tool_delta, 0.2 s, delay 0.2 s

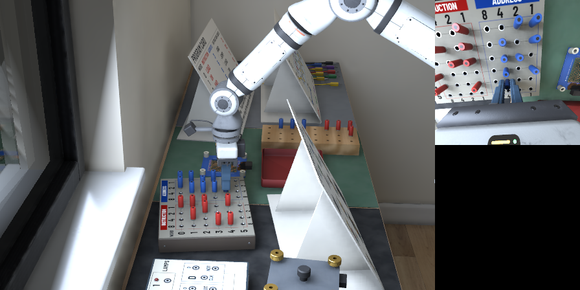R 17 814 1496, -1 100 0, -5 0 100, 12. Base. Camera 880, 0 43 90, 100 0 0

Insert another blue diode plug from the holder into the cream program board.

R500500500500500500515
